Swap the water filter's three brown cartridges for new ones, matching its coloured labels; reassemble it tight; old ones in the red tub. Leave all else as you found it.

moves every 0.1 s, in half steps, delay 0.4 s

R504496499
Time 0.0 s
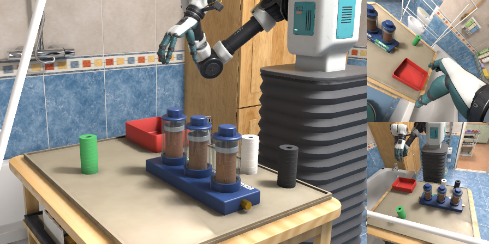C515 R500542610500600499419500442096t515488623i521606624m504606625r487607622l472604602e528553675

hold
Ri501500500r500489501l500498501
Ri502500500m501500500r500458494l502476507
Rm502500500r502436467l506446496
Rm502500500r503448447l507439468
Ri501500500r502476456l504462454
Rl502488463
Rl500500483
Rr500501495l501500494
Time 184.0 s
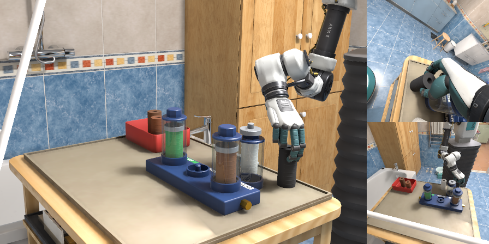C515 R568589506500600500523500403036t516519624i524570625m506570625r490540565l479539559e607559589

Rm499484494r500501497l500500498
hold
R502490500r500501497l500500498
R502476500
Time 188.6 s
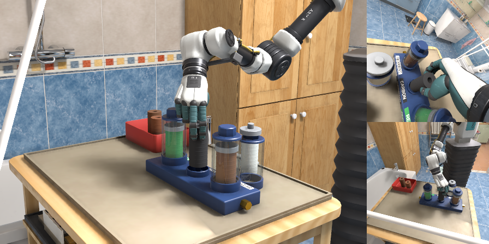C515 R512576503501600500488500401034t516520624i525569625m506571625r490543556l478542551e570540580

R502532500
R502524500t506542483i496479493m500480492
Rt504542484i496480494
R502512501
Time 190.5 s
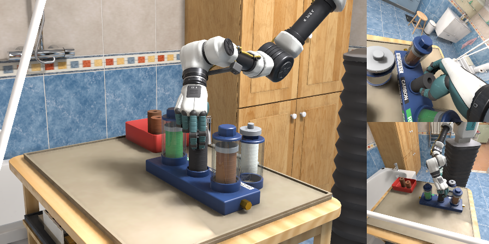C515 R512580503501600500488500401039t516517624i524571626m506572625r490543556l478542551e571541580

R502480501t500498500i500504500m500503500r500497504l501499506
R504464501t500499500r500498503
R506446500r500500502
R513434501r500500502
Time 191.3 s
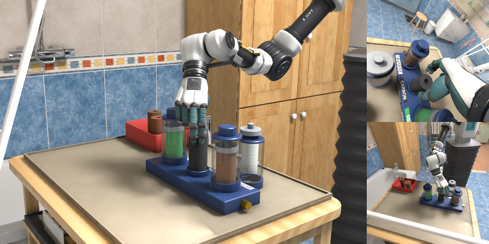C515 R512574503501600500488500401063t515507625i524586626m507586625r490540564l479539559e570540581

R609492507500498500500
R598498506
R578500505500500500500
R552500503
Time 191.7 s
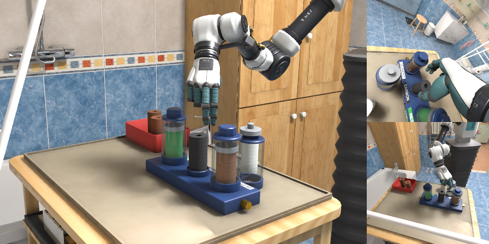C515 R521564504501600500488500401064t515507625i524586626m507586625r490540566l479539559e570541585

R527500501
hold
hold
hold
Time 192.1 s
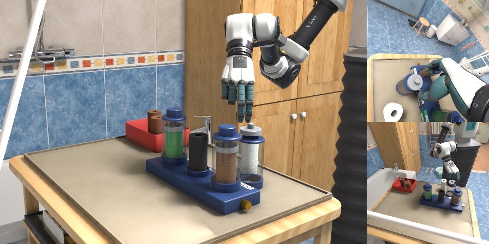C515 R540563505500600500488500401064t515507625i524586626m507586625r490540566l479539559e580548590

R502496500
hold
R501496498
hold
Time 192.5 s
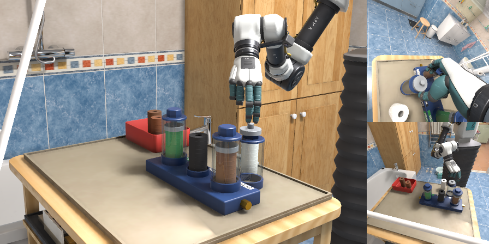C515 R544563506500600500488500401064t515507625i524586626m507586625r490540566l479539559e583550590

hold
hold
R502510501
R502524501
R502536501
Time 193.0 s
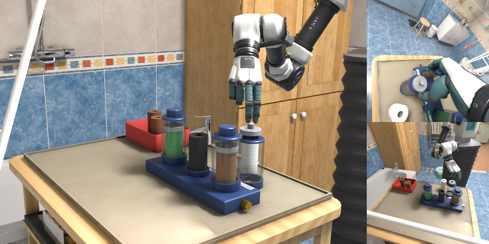C515 R543563505500600500488500401064t515507625i524586626m507586625r490540566l479539559e583549590

R504538499t500505500i500496500m500495500
R504532499
R502522500i500496500m500495500
Rt500504500i500495500m500495500
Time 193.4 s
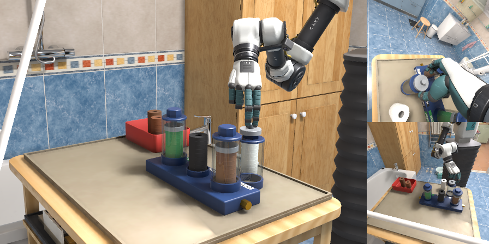C515 R543568506500600500488500401064t515507625i524586626m507586625r490540566l479539559e584550591

R502502500t500504500m500495500
Ri500495500m500495500
Rt499499500i500495500m500499500
Ri500494500
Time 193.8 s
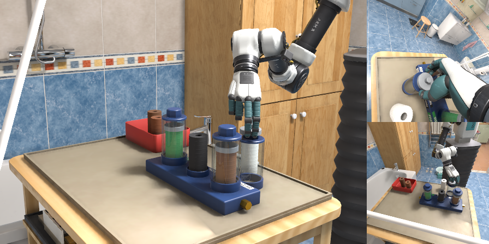C515 R543573506500600500488500401055t515512625i524582626m507581625r490540566l479539559e587552591

R502490500t501514498i499494499m500494498r500501499l500501499
R502480500t502530494i499489498m499487496r500500497l500500498
R498468500t504541488i498483496m499482494l501500497
R492458502i498482496r500500497l501500497
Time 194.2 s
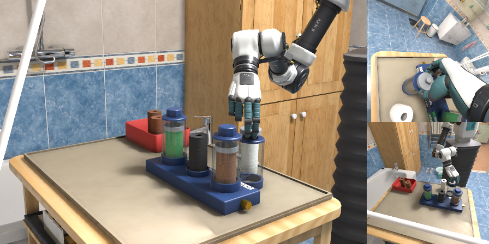C515 R543573506500600500488500401050t515512625i524576626m507577625r490540566l479539559e587552591

R475462508t504539488i498479495m500481494r500500497
R455478518i498478495r500500497l500500498
R429496522r500500497l500500498
R409508515
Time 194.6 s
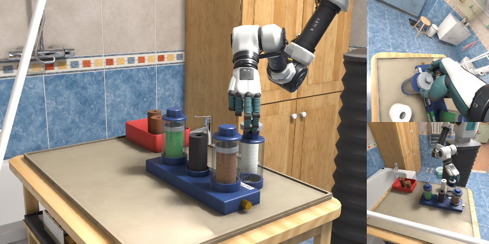C515 R543568506500600500488500401044t515517624i524577626m506576625r490540563l479539557e584550591

R402516498r500501497l500501498
R407518476
R425514465
R447508468r500501498l500501498
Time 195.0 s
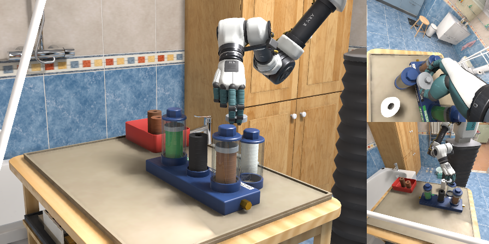C515 R529567509500600500488500401044t515516624i524576626m506575625r490540560l479539554e573543595

R470504481
hold
Rr499501499l500501499
hold
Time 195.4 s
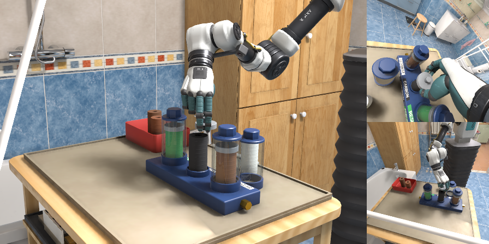C515 R514570505501600500488500401044t515516624i524576626m506575625r490541558l479540553e569540586

hold
R501506498
R500514498
R500518500
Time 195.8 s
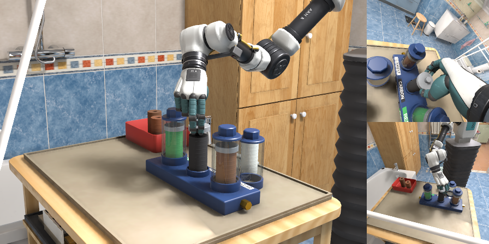C515 R511571503501600500488500401044t515516624i524576626m506575625r490542556l478541551e568538581

R500514502
R502514501
R504512501
R504516499
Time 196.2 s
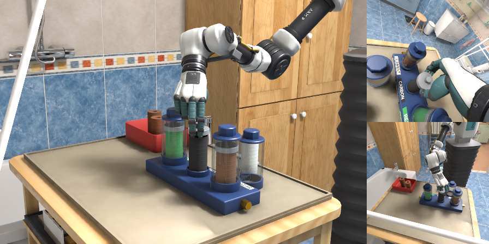C515 R511573503500600500488500401044t515516624i524576626m506575625r490542556l478542551e569539580

R502516500
R502514500
hold
R504508499
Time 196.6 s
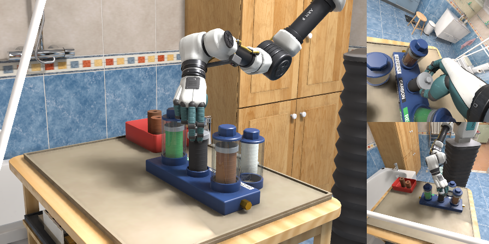C515 R511576503500600500488500401044t515516624i524576626m506575625r490542556l478542551e569539580

R502502500
R502498500
R504494499
R504494499
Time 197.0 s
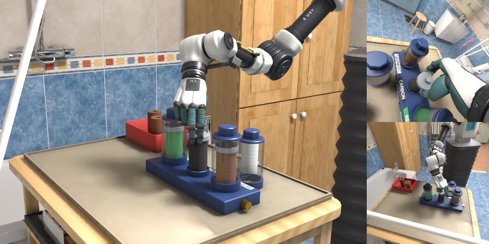C515 R511576503500600499488499401044t515516624i524576625m506575624r490542556l478542551e570539580

hold
hold
Rt502521496i499489498m500491498r500501500
R502498500t501500500i500499500m500499500r500500499
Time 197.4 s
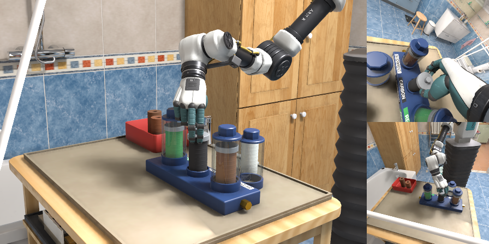C515 R511576503500600500488500401044t515516625i524576626m506575625r490542556l478542551e570539580

R502496500t500498500i500502500m500502500r500499500
Rt500497500i500504500m500504500r500499500
R502494501t500491499i500511500m500511500r500499502l500499501
R502492501t499492499r500499506l500499503
R504482501t499496500i499505500m500506501r500499505l501498506
R504470501500498500500t499506500i499496499m500496500r500500508l501498508
R504452501500492502500i499496499m500495500
R507442502500488502500t500506500i500495500
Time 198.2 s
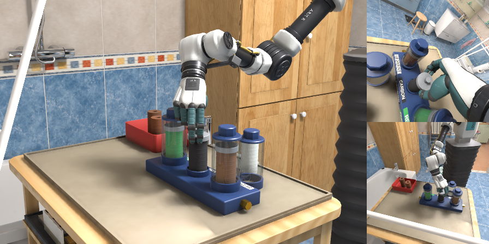C515 R511576503500600500488500401055t516511624i524581626m506580625r490541556l478542551e570539580

R519446510500484500500t501505500m500498500
R535462518500480498500t501516499i500492500m500492499r500500498l500500498
R557482529500474500500t500507500i500496500m500496500r500499500l501500500
R577498534500468500500t500497500i500501500m500501500r500500501
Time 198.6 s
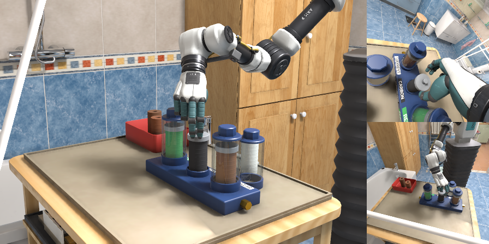C515 R511571503500600500490500400057t515510624i523583625m506582625r490540565l479539559e568538580

R589508525500466500500l500500501
R593510507500466500500
R592510487500466498500
R581510477500468498500m500501500
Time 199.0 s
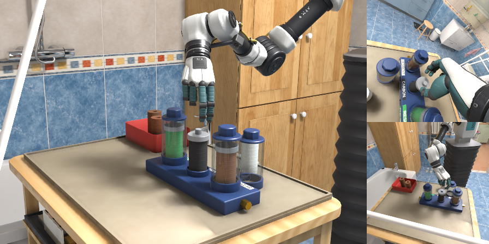C515 R517564506500600500504500400039t515522624i524577625m506576625r490540565l479539558e566537586

R562506476500476500500
R541504483500484500500
R521500493
hold
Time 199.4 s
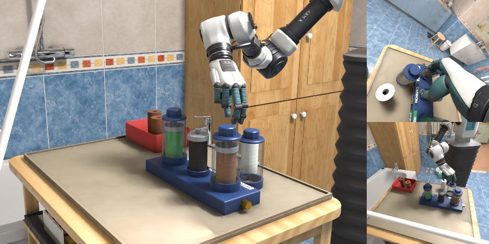C515 R537566508500600500530500405051t515514624i524580625m506580625r490540566l478539559e572542591

hold
hold
hold
R503506497502498500500
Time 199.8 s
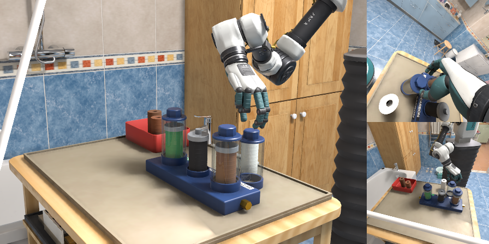C515 R544567505500600499540500408052t515514624i524580625m506580625r490540566l478539559e575544588

R505518497t500505500i500495500m500495500
R503526497
R502526500t500505500i500495500
R502522500t500504500i500495500m500496500
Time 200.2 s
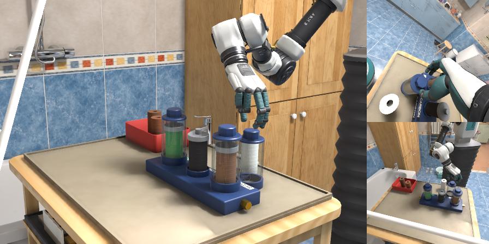C515 R544567505500600500540500408052t515514624i524580625m506580625r490540566l478539559e575545587

R504516499t500503500i500495500m500496500
Rt500503500i500495500m500496500
R502500500t500503500i500495500m500496500
Rt499500500i500495500m500496500
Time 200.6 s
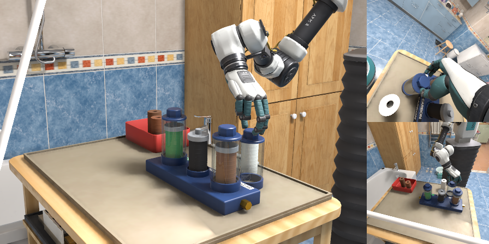C515 R544573505500600500540500408042t515518624i524575625m506576625r490540566l478539559e577546586

R502498501500498500500t500499500i500500499m500496500
Rt500507499i499496499m500498499
Rt502524494i499490497m500492497r500500497l501501498
R502490500t504538487i498482495m499486494
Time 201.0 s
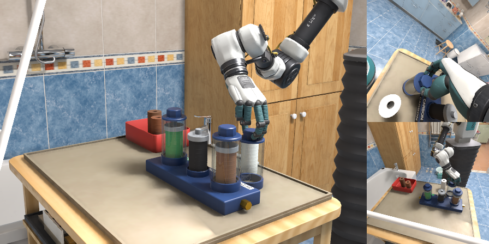C515 R544575505500600500540500408035t515521624i524570626m506571625r490540566l478539559e578547586

R502476500t504540485i498480494m499483493r500500497l501500497
R501452498i497479493m499481492r500500497l500500498
R502428500t505538485i497478493r500500497l500500498
R502408500t505534487i497480494m500483494r500500497l500500498
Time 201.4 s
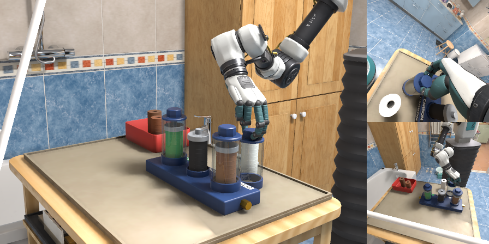C515 R544575505500600500541500409032t515522624i524569625m506569625r490540565l479539558e578546586

R498394500t506538484i497478493m500482493r500500497l501501498
R489392499500502500500l501501498
R475396498r500501497l500501498
R454404497l500500498
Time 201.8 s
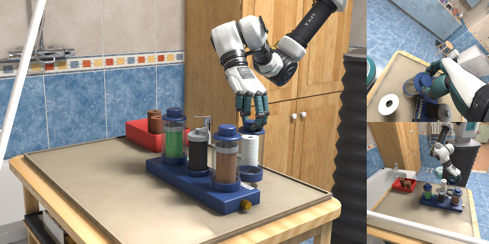C515 R544567505500600500541500409030t514524624i524569625m506568625r490540562l479540556e575544586

R435418496
R418434496r500501498l500501498
R410450496
R410468496
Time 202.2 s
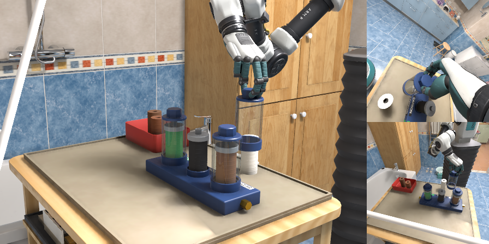C515 R540544505500600500540500408030t515524624i525569625m506569625r490541558l479541553e564534582

R418482496r499502499
R442500498
R467512500
R488516501
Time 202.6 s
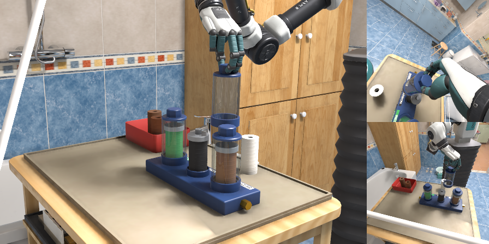C515 R525534504501600500540500408030t515524624i525569625m506569625r490542556l478541551e558525575

hold
hold
R504494501500502502500
hold
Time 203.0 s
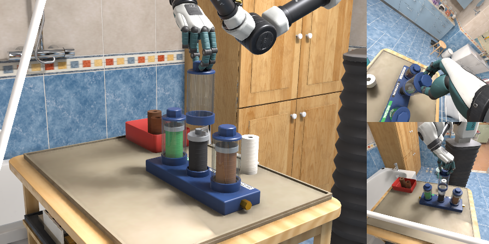C515 R512533503501600500540500408030t515524624i525569625m506569625r490543555l478542551e555519569

hold
R502510500500492498500
R502526500499482496500
R504546499499472496500t507538484i496477492
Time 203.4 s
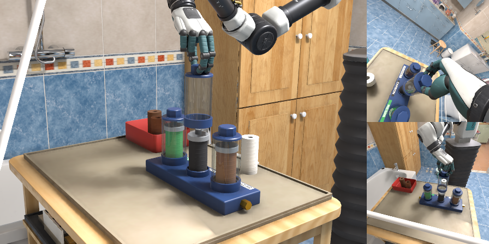C515 R511535503500600500540500408030t515524624i525569625m506569625r490543555l478542551e555519569

R504558499500464500500
R504568499500460500500
R502568500500460500500
R504566501500460500500
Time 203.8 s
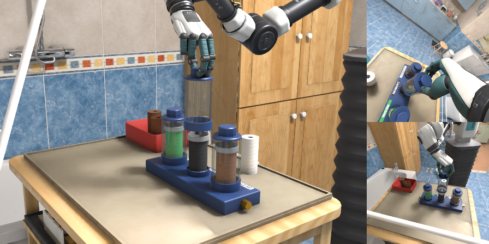C515 R511538503501600500545500411030t515524624i525569625m506569625r490543555l478542551e556519567

R504558501499464502500
R504544501499472502500
R505528503500484502500
R505518503500492502500
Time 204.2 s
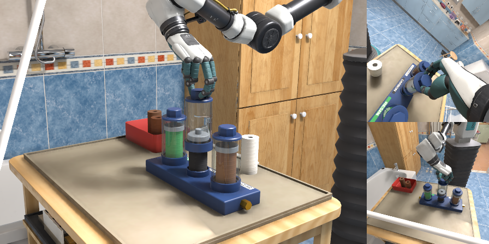C515 R511551503502600501566499425030t517524624i524569625m506568625r490543555l478542551e557517560

R505512503500500502500
R504506501500520500500
R505500503500538500500t503538484
R502500501500554500500
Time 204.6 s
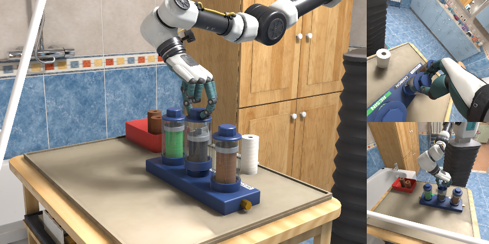C515 R511562503502600501580499440030t517524624i524569625m506568625r490543555l478542551e558511552

R502500501500568500500
R502500501500580500500
R504500501500590500500
R504500501500600500500
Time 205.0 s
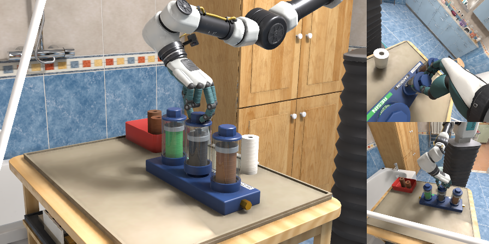C515 R511564503501600501572499431029t517524624i524569625m506568625r490543555l478542551e559516556

R504500501498606500500
R506500499498608500500
R506500499500610500500
R506500499500612500500
